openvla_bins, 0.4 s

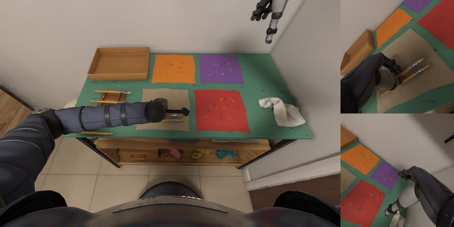R 262 -247 421, 0 53 85, 0 -85 53, 96, tips 15 -12 123, 21 106 124, 4 106 125, -13 107 122, -28 104 102. L -32 9 697, 0 53 85, -3 85 -53, 6, tips 15 -36 124, 23 -58 125, 6 -57 125, -10 -42 56, -22 -41 51. Base. Head 0 58. Camera 1403, 0 -53 -85

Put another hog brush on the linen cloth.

128 128 128 128 128 128 255 128 128 128 128 128 128 128 128 128 128 128 128 128 128 128 128 128 128 128 128 128 26 127 139 131 129 122 129 128 122 130 128 128 128 128 128 128 128 128 128 128 128
